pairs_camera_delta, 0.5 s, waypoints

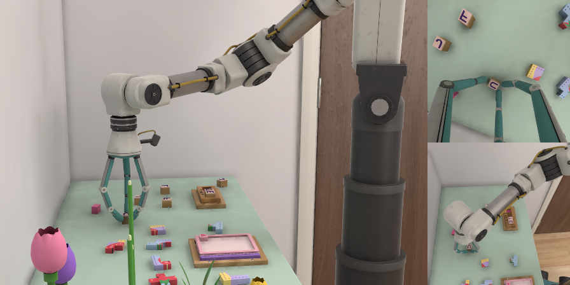R -203 169 1398, 0 98 19, 8 19 -98, 31, tips 0 -38 199, 11 7 199, -12 7 200. Base. Camera 466, 0 -98 -20

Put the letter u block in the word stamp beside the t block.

position x=+0 y=+0 z=+0 grip=-30 thumb thumb_x=+0 thumb_y=+23 thumb_z=-1 index index_x=-10 index_y=-9 index_z=-1 middle middle_x=+11 middle_y=-9 middle_z=-2 | base forward=+0 left=+0 turn_left=+0.0
